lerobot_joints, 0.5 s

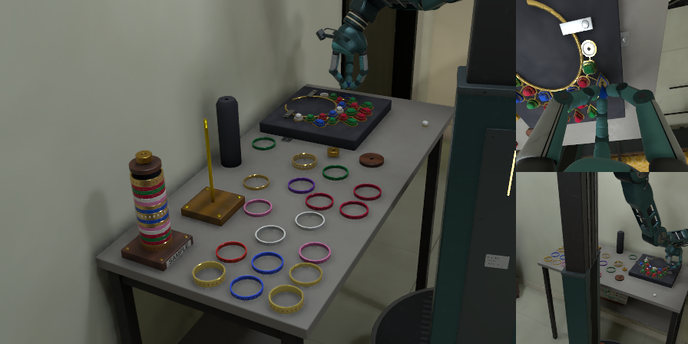R joints -51 23 58 41 -73 95, 299 384 77, 0 0 -100, 59 -80 0, 12, tips 0 -12 153, 15 8 152, -12 7 152. Torso joints 830. Base. Camera -1338 158 739, 83 25 -49, 26 -96 -5
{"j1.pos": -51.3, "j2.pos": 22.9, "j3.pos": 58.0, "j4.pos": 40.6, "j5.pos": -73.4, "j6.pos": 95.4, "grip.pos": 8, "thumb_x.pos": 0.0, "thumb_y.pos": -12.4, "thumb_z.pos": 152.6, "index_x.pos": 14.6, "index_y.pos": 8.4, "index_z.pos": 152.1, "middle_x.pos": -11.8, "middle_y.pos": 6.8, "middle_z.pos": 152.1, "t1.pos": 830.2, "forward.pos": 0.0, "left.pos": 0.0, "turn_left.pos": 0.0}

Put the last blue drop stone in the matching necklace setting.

{"j1.pos": -51.3, "j2.pos": 24.2, "j3.pos": 51.3, "j4.pos": 41.7, "j5.pos": -69.9, "j6.pos": 90.9, "grip.pos": 0, "thumb_x.pos": 0.0, "thumb_y.pos": -5.8, "thumb_z.pos": 148.8, "index_x.pos": 6.6, "index_y.pos": 3.4, "index_z.pos": 148.1, "middle_x.pos": -3.6, "middle_y.pos": 2.3, "middle_z.pos": 147.6, "t1.pos": 830.2, "forward.pos": 0.0, "left.pos": 0.0, "turn_left.pos": 0.0}
